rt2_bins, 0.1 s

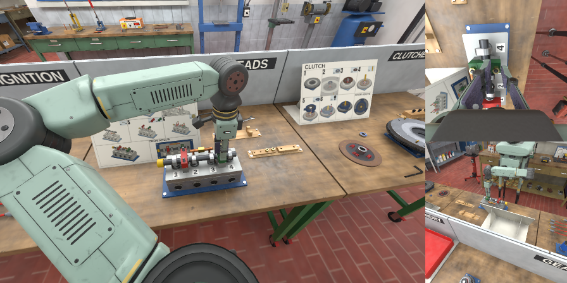R 579 -106 157, 1 0 -100, -100 6 -1, 21. Base. Head -10 44. Camera 237 -14 544, 71 -12 -69, -17 -98 0

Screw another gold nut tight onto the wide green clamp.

0 128 128 128 128 128 124 211 128 128 128 128 128
